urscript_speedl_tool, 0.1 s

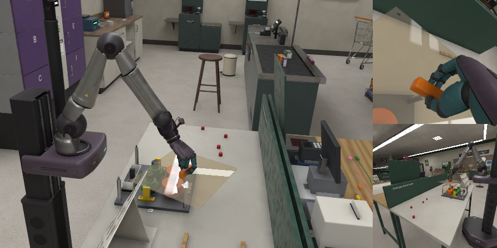R 26 772 1271, 0 100 0, 84 0 -54, 17, tips 15 30 124, 24 62 125, 7 63 125, -10 42 56, -22 42 51. Base. Camera 964, 1 40 91, 100 -4 0

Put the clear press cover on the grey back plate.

speedl(in_tool([0.098, -0.209, 0.002, -0.05, -0.03, -0.68]), a=5)
rq_move(249)
set_thumb([0.000, 0.000, 0.000])
set_index([0.000, 0.000, 0.000])
set_middle([0.000, 0.000, 0.000])
set_ring([0.000, 0.000, 0.000])
set_little([0.000, 0.000, 0.000])
set_base([0.000, 0.000, 0.00])
